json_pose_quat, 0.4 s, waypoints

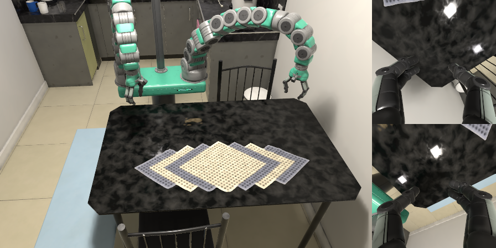R 449 -136 993, 0 0 -100, 85 -53 0, 58, tips 0 -38 146, 12 37 146, -12 37 146. L 501 683 993, 0 0 -100, -73 -68 1, 59, tips 0 39 146, 12 -38 147, -12 -38 147. Camera 1634 15 1818, -75 7 -65, 10 99 -1
{"right": {"position": [0.449, -0.136, 0.993], "rotation": [0.002, 0.875, 0.484, 0.001], "gripper": 0.058, "thumb": [0.000, -0.038, 0.146], "index": [0.012, 0.037, 0.146], "middle": [-0.012, 0.037, 0.146]}, "left": {"position": [0.501, 0.683, 0.993], "rotation": [0.003, 0.916, -0.400, -0.001], "gripper": 0.059, "thumb": [0.000, 0.039, 0.146], "index": [0.012, -0.038, 0.147], "middle": [-0.012, -0.038, 0.147]}}

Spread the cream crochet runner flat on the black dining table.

{"done": true}
